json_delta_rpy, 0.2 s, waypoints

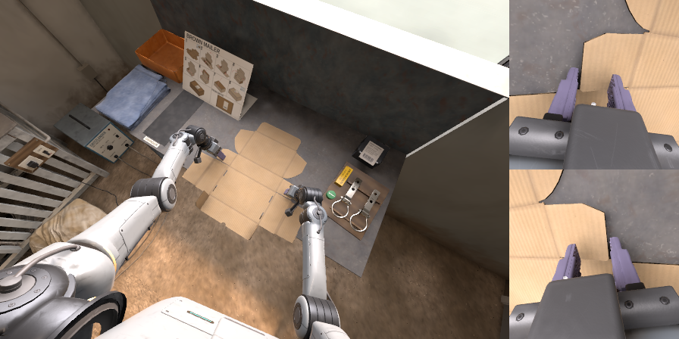R 479 -67 828, 20 25 -95, -14 -95 -28, 40. L 554 333 827, 9 -30 -95, -23 -93 28, 40. Base. Camera 212 19 1730, 34 12 -93, 34 -94 0

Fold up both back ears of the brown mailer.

{"right": {"position": {"x": -0.5, "y": -2.5, "z": -4.1}, "rotation": {"roll": 1.5, "pitch": -1.0, "yaw": 0.2}}, "left": {"position": {"x": 1.4, "y": 0.9, "z": -2.7}, "rotation": {"roll": -1.7, "pitch": -0.7, "yaw": 0.0}}, "base": {"forward": -0.1, "left": 0.0, "turn_left": 0.0}}
